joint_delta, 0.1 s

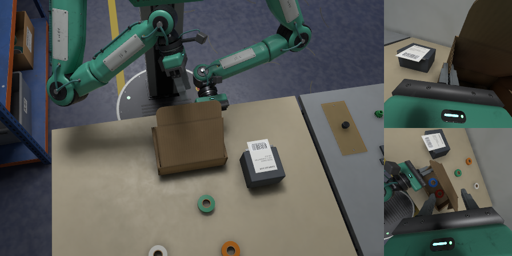R joints 39 17 -64 138 16 -112 0, 423 -4 1063, 58 21 -79, 81 -29 52, 66. L joints 20 32 -81 111 -60 -81 100, 486 107 892, 99 7 -11, 8 -99 6, 2. Torso joints 748. Base. Camera 933 -131 1860, -43 14 -89, 19 98 6

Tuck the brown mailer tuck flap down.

R568490492438590476469500 L500500501499502500500498 B500500500
